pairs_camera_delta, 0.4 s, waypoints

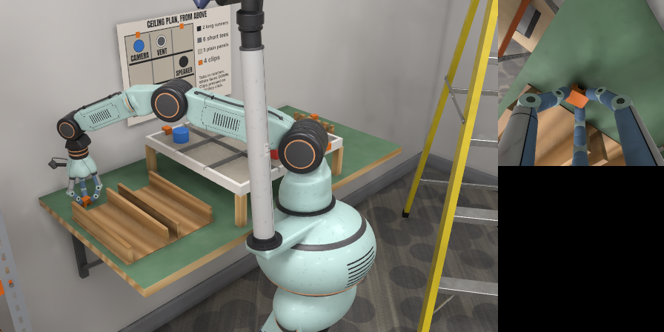R -523 99 1670, 0 88 48, 56 -40 73, 27, tips 0 -27 147, 17 7 148, -18 8 148. Base. Camera 891, 0 -88 -47

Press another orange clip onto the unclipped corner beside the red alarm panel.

position x=+0 y=-31 z=-17 grip=-15 thumb thumb_x=+0 thumb_y=+10 thumb_z=-3 index index_x=-16 index_y=-6 index_z=-7 middle middle_x=+16 middle_y=-5 middle_z=-7
